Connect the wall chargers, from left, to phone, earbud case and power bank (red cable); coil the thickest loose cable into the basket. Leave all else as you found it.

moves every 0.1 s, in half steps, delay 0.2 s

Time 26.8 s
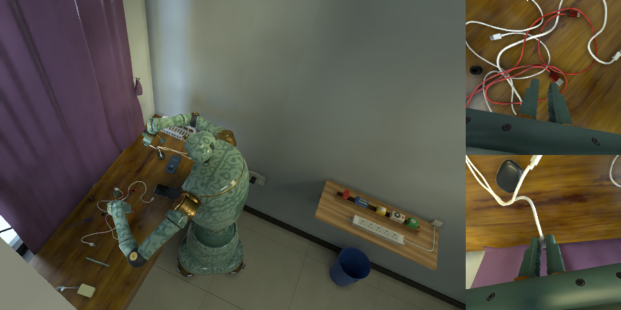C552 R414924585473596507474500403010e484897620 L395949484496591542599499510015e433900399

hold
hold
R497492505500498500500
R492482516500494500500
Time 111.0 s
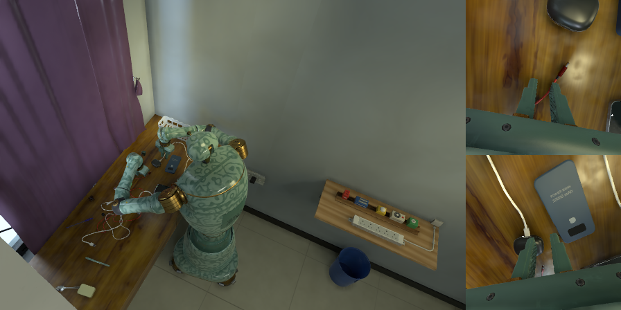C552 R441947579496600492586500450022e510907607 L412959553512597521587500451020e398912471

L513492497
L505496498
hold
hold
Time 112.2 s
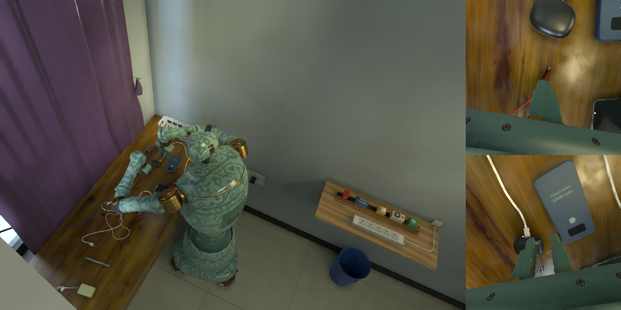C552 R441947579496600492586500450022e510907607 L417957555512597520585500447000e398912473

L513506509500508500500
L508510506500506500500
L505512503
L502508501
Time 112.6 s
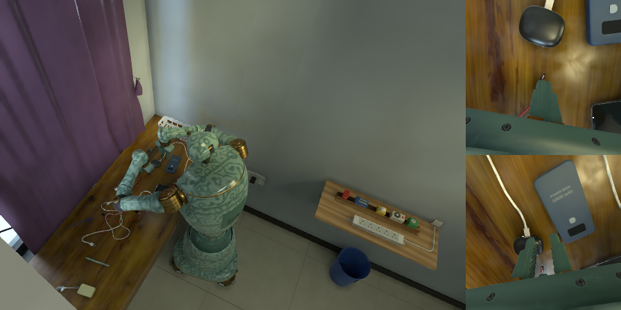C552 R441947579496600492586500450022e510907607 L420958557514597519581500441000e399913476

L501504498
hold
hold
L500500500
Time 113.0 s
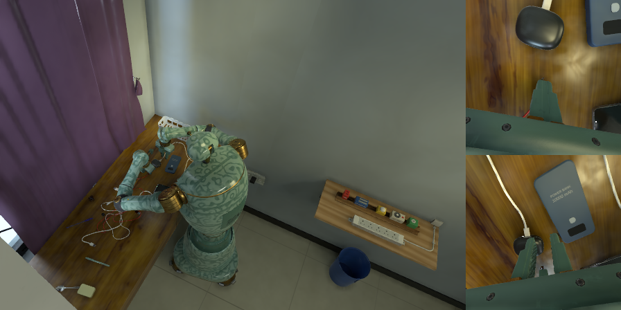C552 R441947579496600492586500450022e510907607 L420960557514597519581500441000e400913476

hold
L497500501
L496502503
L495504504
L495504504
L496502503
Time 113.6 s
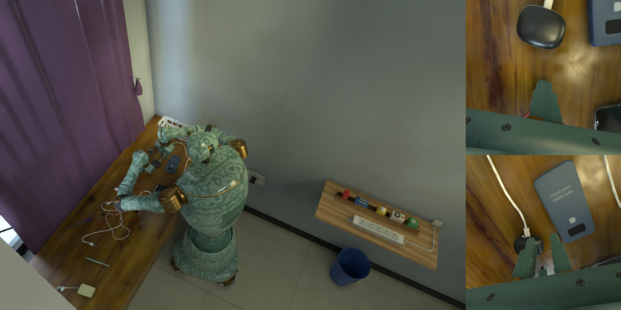C552 R441947579496600492586500450022e510907607 L419960558514597519581500441000e400914476

L495502502
L496504503
L496506503
L499508502
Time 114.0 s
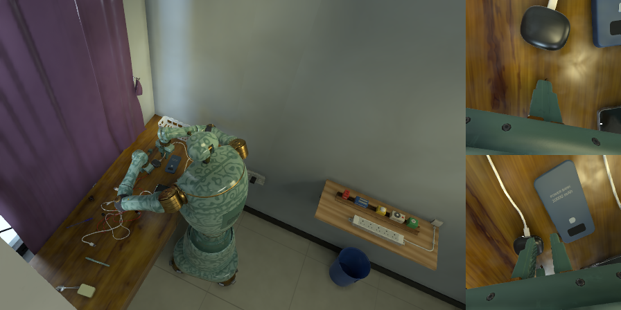C552 R441947579496600492586500450022e510907607 L418961558514597519581500441000e400914477

L500508500
L500510500
L500510500
hold
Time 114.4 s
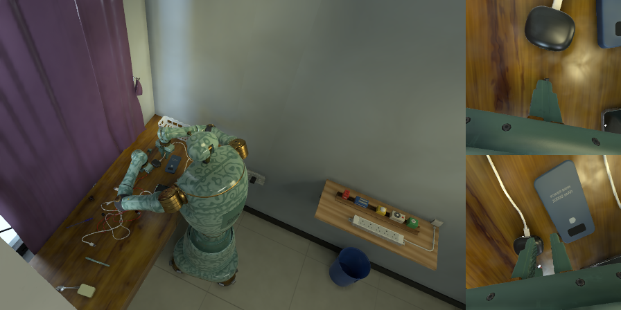C552 R441947579496600492586500450022e510907607 L417961559513597520581501441000e400914477

hold
hold
L501498498
L501492498
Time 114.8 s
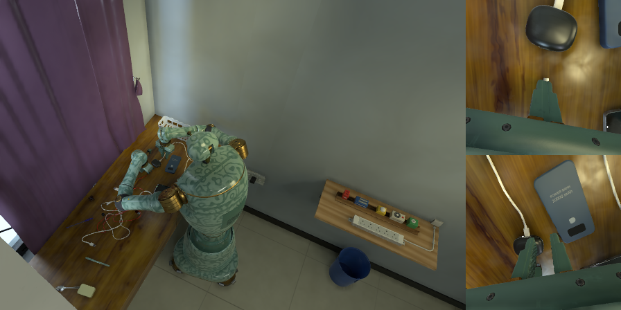C552 R441947579496600492586500450022e510907607 L417962559514597520581501441000e401914477

L497484492495498504500
L492480485489494508516
L488482476480490512500
L486486470477488515500
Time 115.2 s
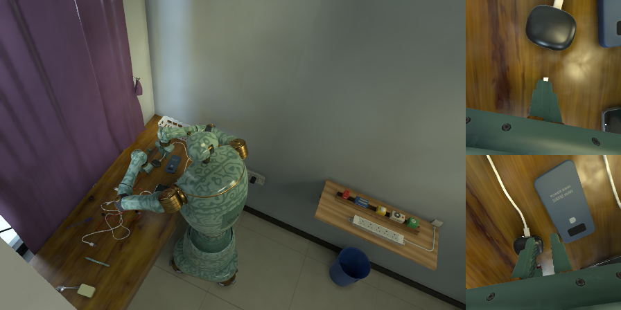C552 R441947579496600492586500450022e510907607 L416960558511598517582501442000e399912478

L489488474479490514500
L490490479484492510500
L495494488491496504500
hold
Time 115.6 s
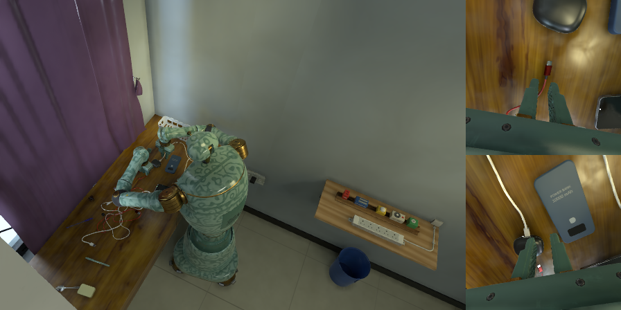C552 R441947579496600492586500450022e510907607 L413957552500600502586501449016e397906481

hold
hold
hold
hold
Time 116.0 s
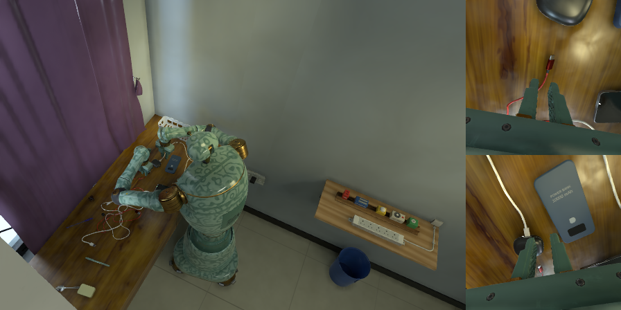C552 R441947579496600492586500450022e510907607 L413957552500600501586500450016e397905481

hold
L503504499501500503500
L504510500504502506500
L506516501506506510500
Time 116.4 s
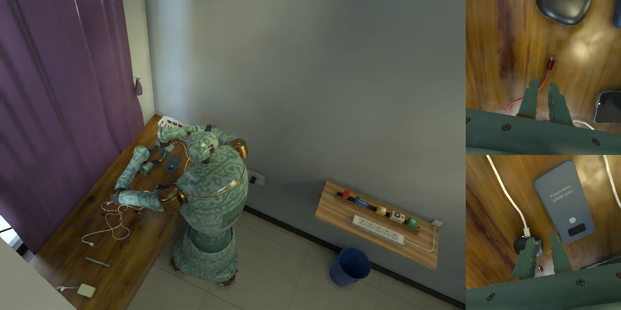C552 R441947579496600492586500450022e510907607 L413957552500600501586501450016e397905481

L506518501507506513500
L506514501507506513500
L506510501505504507500
L502504501503502504500
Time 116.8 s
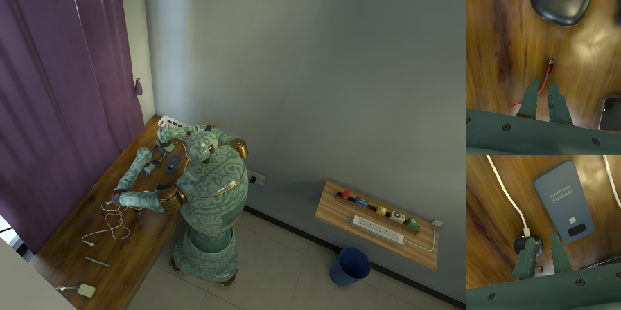C552 R441947579496600492586500450022e510907607 L414960552492600505584509447016e398908480

L500500500
hold
hold
L500500500
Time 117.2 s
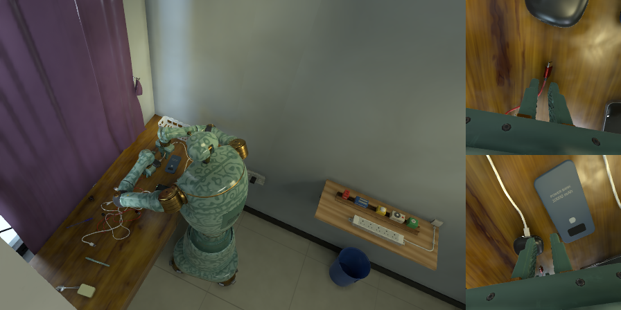C552 R441947579496600492586500450022e510907607 L415961552490599507583512446016e398909480

L500504500
L501506498
L501506498
L501506498
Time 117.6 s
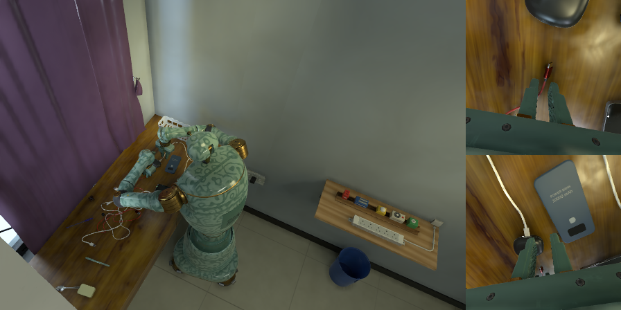C552 R441947579496600492586500450022e510907607 L415962552490599507583512446016e399910480

L502506501
L502506501
L501506498
L501498498
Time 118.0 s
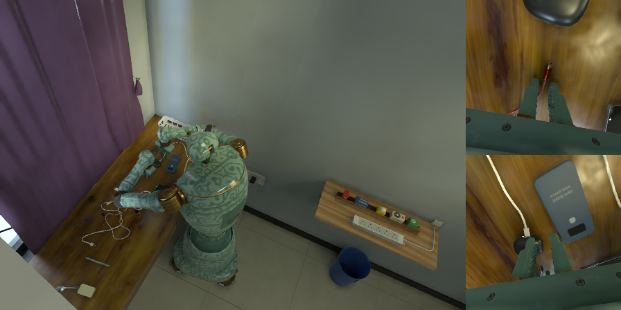C552 R441947579496600492586500450022e510907607 L415963552490599507583512446016e399910480

hold
L500500500
hold
hold
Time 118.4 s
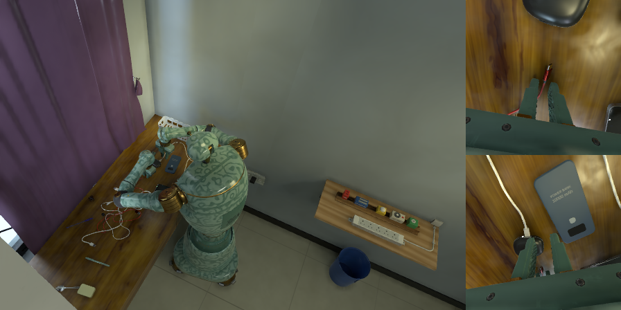C552 R441947579496600492586500450022e510907607 L415963552490599507583512446016e399910480

hold
L500498500500500500495
hold
L500500500500500500497
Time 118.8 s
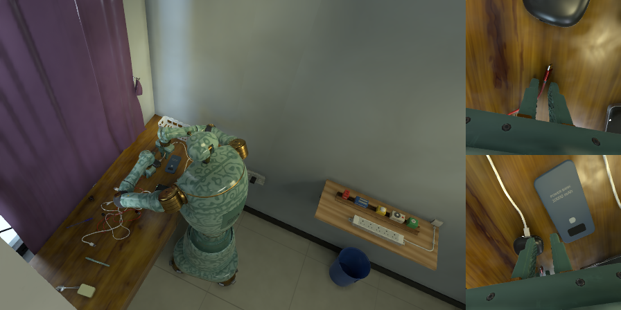C552 R441947579496600492586500450022e510907607 L415963552490599507583512446011e399910480

hold
L501498498502500501497
hold
L501498498500500500500
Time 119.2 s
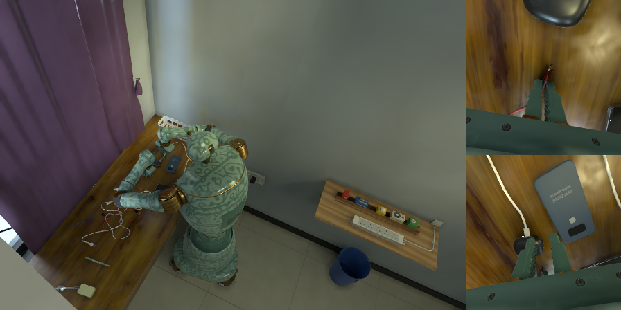C552 R441947579496600492586500450022e510907607 L415963552490599507583512446002e399910480

hold
L502500501
L502500501500500500505
hold
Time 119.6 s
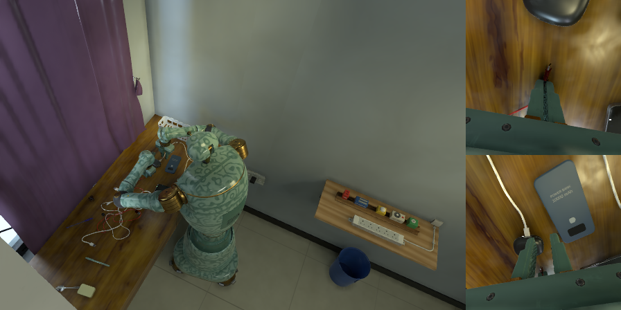C552 R441947579496600492586500450022e510907607 L415963552490599507583513446002e399910480

hold
hold
L501498498492500489500
L501496498483500476500
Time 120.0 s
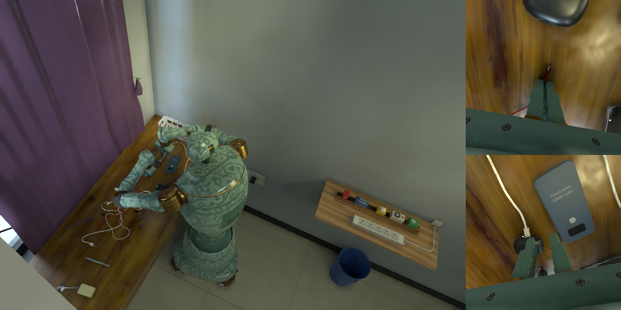C552 R441947579496600492586500450022e510907607 L415963552490599507583513446002e399910480

L500494500480500469500
L500492500480500469500
L500492500482500470500
L500494500482500470500
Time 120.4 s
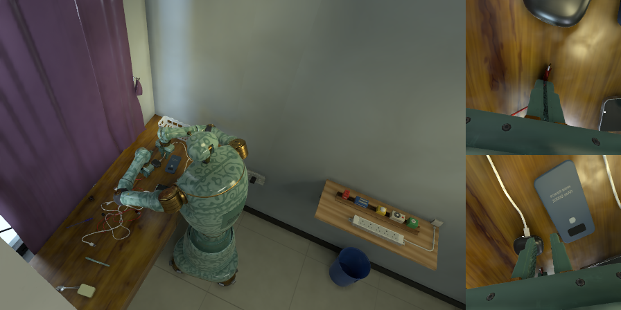C552 R441947579496600492586500450022e510907607 L415963552510599493583488446002e399907485

L503494499482500470500
L503494499481500472500
L501494498481500472500
L500494500482500470500
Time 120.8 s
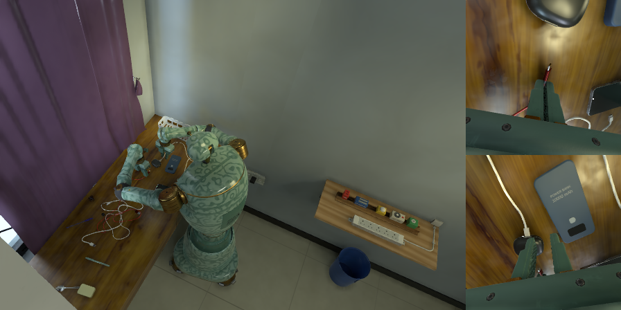C552 R441947579496600492586500450022e510907607 L415961552532593479577462449002e400905492

L500494500481500472500
L503496499481500472500
L502498501481500472500
L501500498482500473500
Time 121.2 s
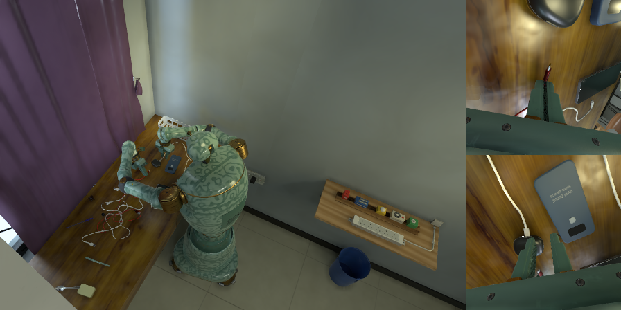C552 R441947579496600492586500450022e510907607 L415961552549581468568441455002e405902502

L500498500489498486500
L500498500496500495500
hold
L501500498
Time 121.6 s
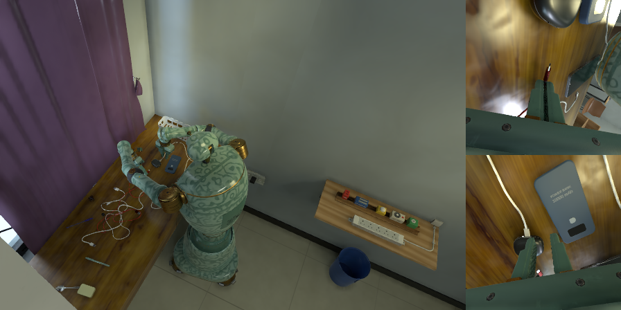C552 R441947579496600492586500450022e510907607 L415960552561568460557427462002e413901513

hold
L501502498
L501504498500498500510
hold
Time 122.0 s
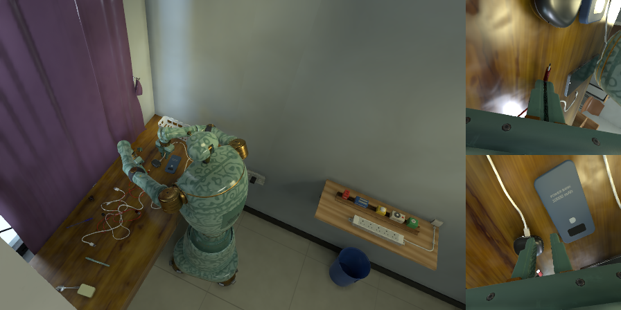C552 R441947579496600492586500450022e510907607 L415961552561568460557427462002e413901513

L500500500
hold
hold
hold
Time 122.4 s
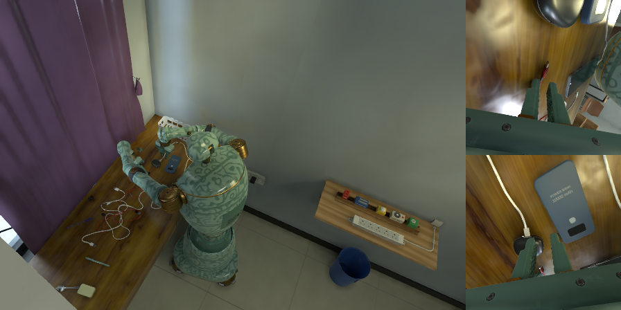C552 R441947579496600492586500450022e510907607 L415961552561568460557427463012e414901513

hold
hold
L500498500
L497494501
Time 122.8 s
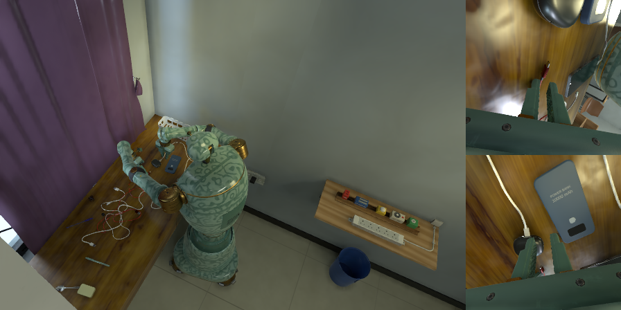C552 R441947579496600492586500450022e510907607 L415961552561568460557427463012e414901514

L494490504501500503500
L492484507504500506500
L494482508508500511500
L496486507514498521500
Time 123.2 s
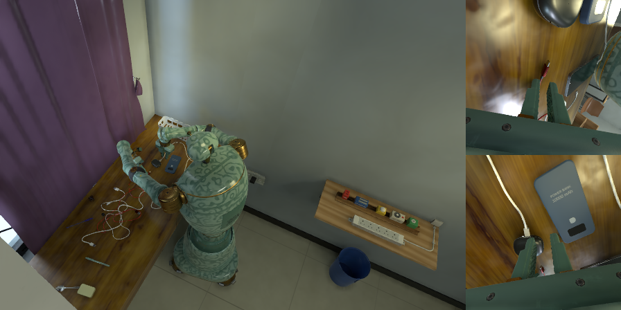C552 R441947579496600492586500450022e510907607 L414960553560569460558428463012e413900513

L504492505520496531500
L510496503526494541511
L512496504531494550500
L513494505532494552500
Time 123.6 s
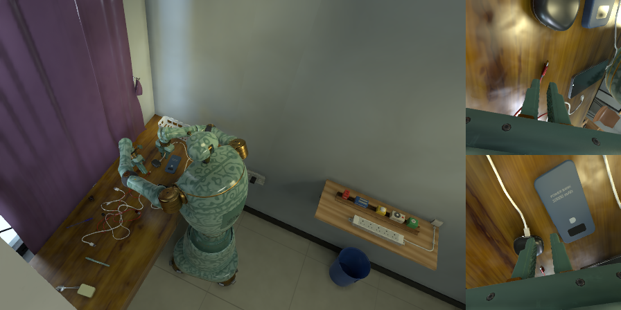C552 R441947579496600492586500450022e510907607 L414957555543586473574450455023e402900499

L513492505533494550500
L512492504525496542500
L508494502518496532500
L505496503511498517500
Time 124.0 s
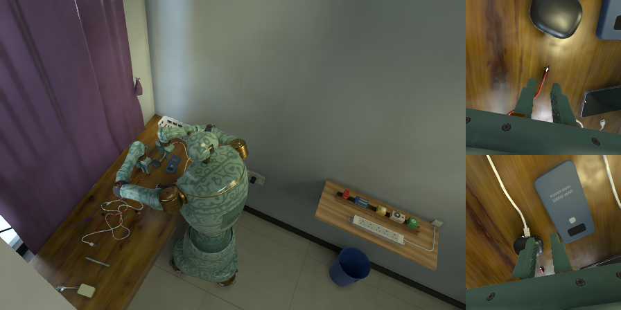C552 R441947579496600492586500450022e510907607 L416956555511599494587487452023e397901487

L504498500504500506500
hold
hold
hold
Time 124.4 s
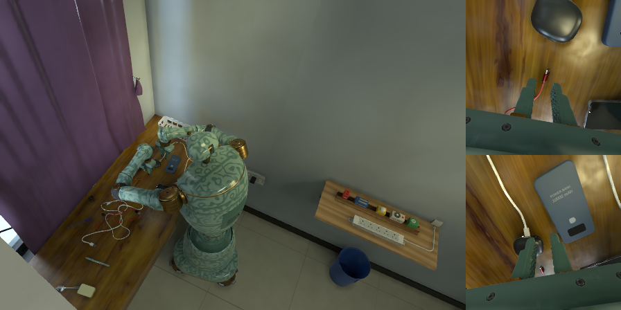C552 R441947579496600492586500450022e510907607 L417956556500600500588500453023e396901487

L500500500500500500495
L503502499
L505504498500500500495
L505504498
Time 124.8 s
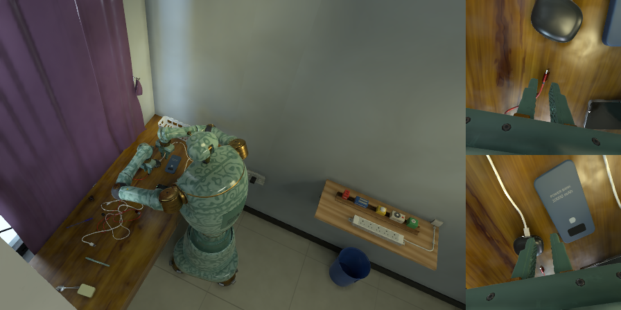C552 R441947579496600492586500450022e510907607 L417956556500600500588500453018e396901487

L507506499500500500496e504512500
L507506499
L504508500500500500497
L504510500
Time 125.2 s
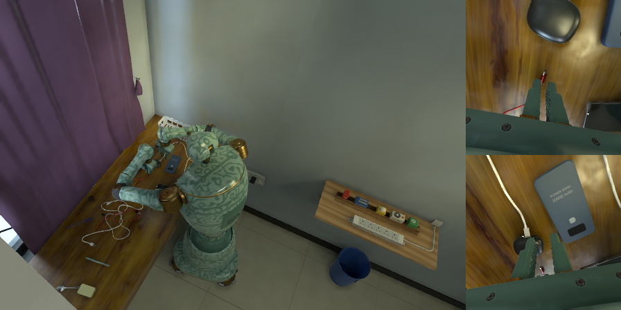C552 R441947579496600492586500450022e510907607 L418957556500600500588500453009e397903487

L503510499500500500497
L501508498
L500504500
hold
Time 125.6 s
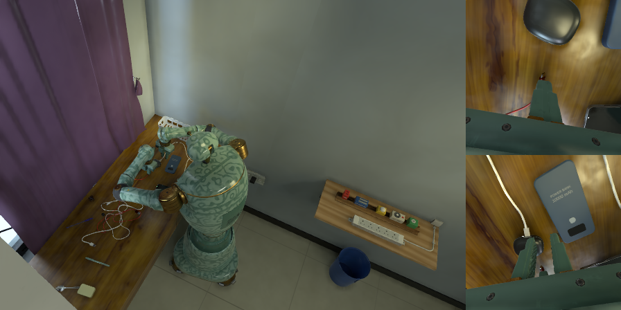C552 R441947579496600492586500450022e510907607 L419960556500600500588500453000e398904487

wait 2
L500500500
L497502501
L497504501
L497504501
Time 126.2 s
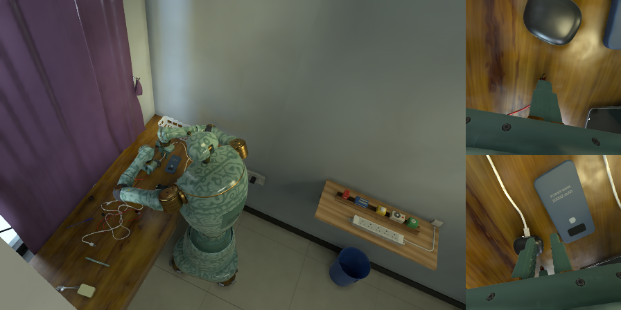C552 R441947579496600492586500450022e510907607 L418960556500600500588500453000e398904487

L497504501
L496504503
L495504502
L495504502
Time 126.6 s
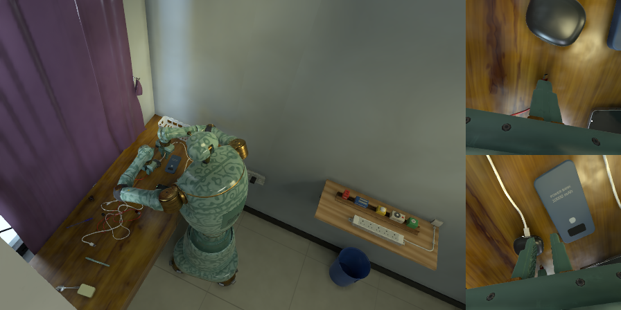C552 R441947579496600492586500450022e510907607 L418961556500600500588500453000e398905487

L497504501
L500504500
L500504500
L500506500
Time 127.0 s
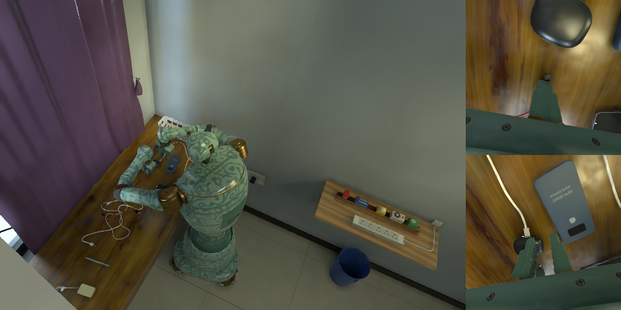C552 R441947579496600492586500450022e510907607 L417962557500600500588500453000e399905487

hold
hold
hold
L500496500
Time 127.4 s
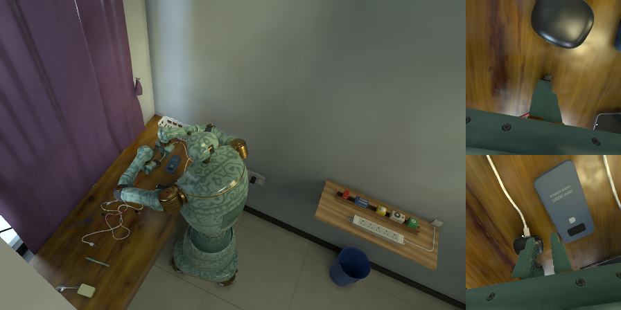C552 R441947579496600492586500450022e510907607 L417962557500600500588500453000e399906487

L499490497
L501480494500498500500
L501474489500494500522
L501476489500492500500
L500482491500494500500
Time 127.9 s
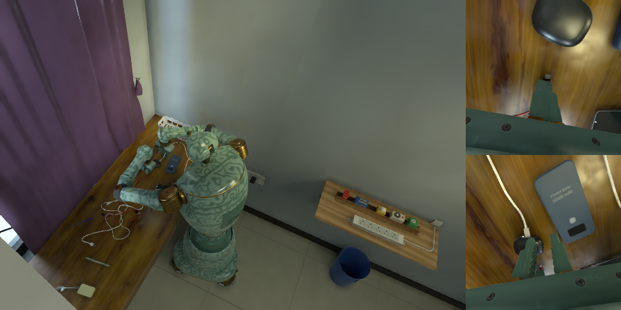C552 R441947579496600492586500450022e510907607 L417959556500600500589500455002e397903486

L501490494
hold
hold
hold
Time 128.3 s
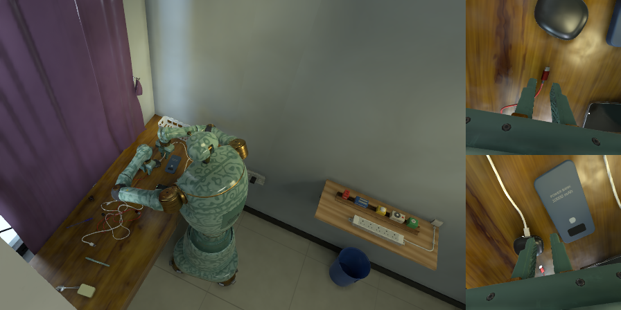C552 R441947579496600492586500450022e510907607 L417957555500600500590500457022e396902485

hold
hold
hold
hold
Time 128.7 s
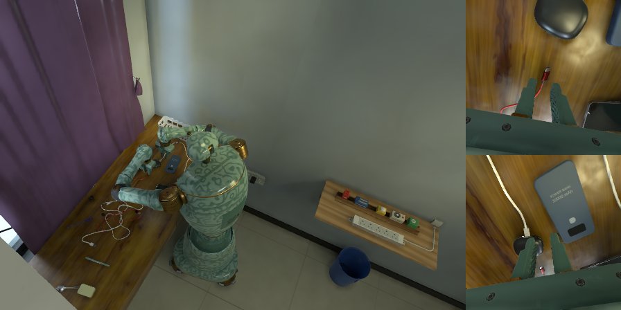C552 R441947579496600492586500450022e510907607 L417957555500600500590500457022e396902485

L500502500504500506495
L502504501505502512500
L504508500509502518500
L504510500511504522500
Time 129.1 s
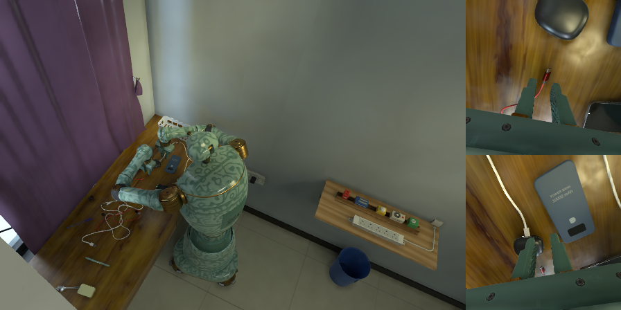C552 R441947579496600492586500450022e510907607 L417957555496600502590505456017e396902485

L503510499512504524500
L502510501512504524500
L504508502510504521500
L504504502508504515500
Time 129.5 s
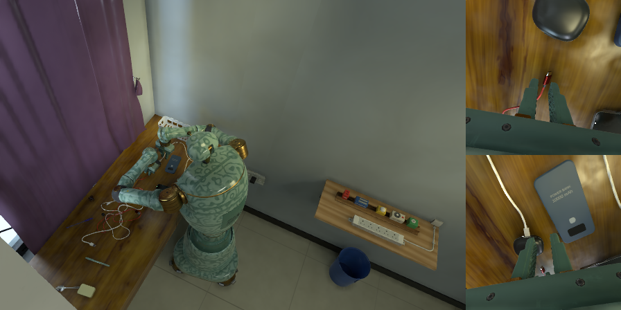C552 R441947579496600492586500450022e510907607 L417959555481598510587521455017e397905484

hold
hold
L501500498
hold
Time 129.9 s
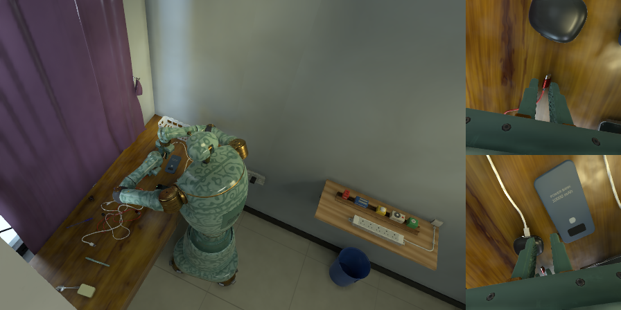C552 R441947579496600492586500450022e510907607 L417960555473595515584531455017e398906484

hold
L500502500
L500504500
L500506500
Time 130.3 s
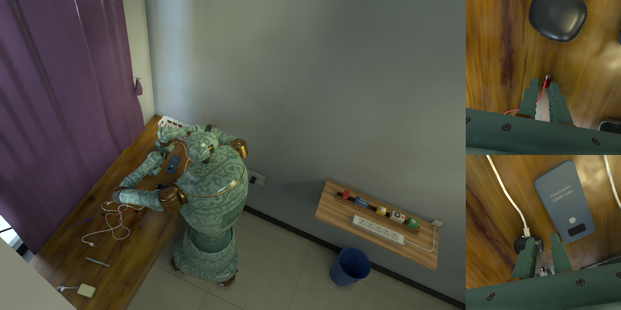C552 R441947579496600492586500450022e510907607 L417961555473595515584531455017e398906484

L500506500
L501506498
L501504498
L500504500
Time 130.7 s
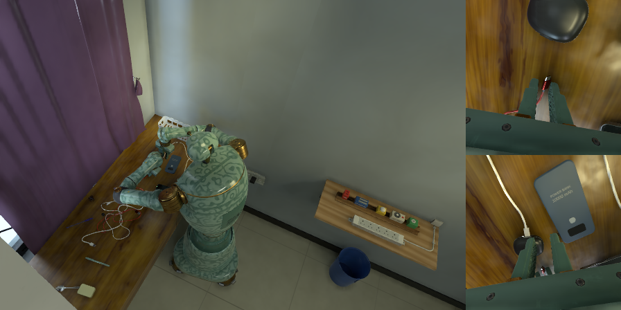C552 R441947579496600492586500450022e510907607 L417962555473595515584531455017e398907484

L500506500
L500498500
hold
hold
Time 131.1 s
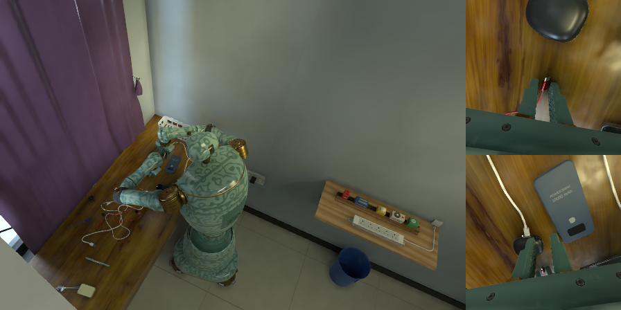C552 R441947579496600492586500450022e510907607 L417962555473595515584531455016e398907484

hold
hold
hold
L503500499500500500496
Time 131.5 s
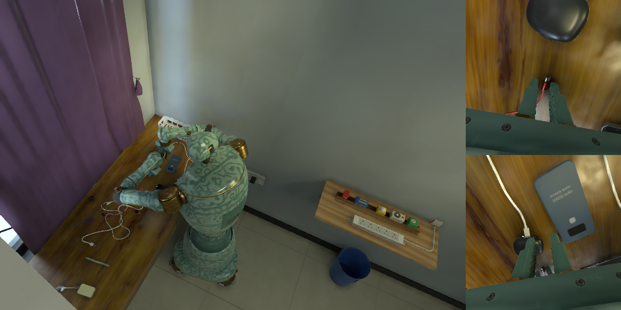C552 R441947579496600492586500450022e510907607 L417962555473595515584531455017e398907484

L503500499499500497500
L503500499498500495500
L501500498496500494500
L501500498496500494500
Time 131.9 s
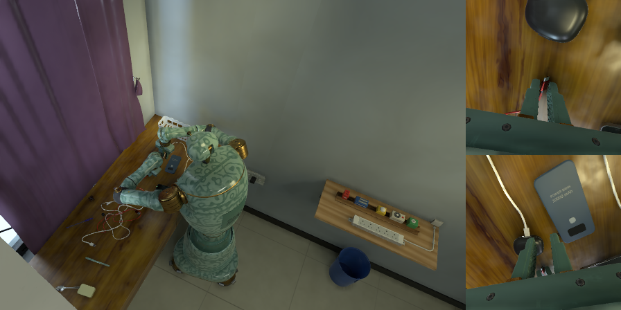C552 R441947579496600492586500450022e510907607 L417963555474596514584530455013e398907484

L503498499496500494500
L503498499496500494500
hold
L500500500499500497500
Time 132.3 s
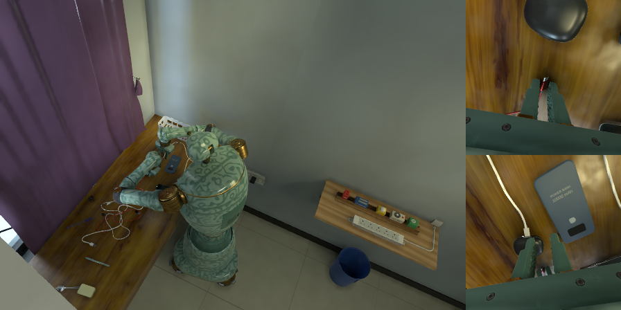C552 R441947579496600492586500450022e510907607 L418963555479597512585524454013e398906484

hold
hold
hold
L501500498
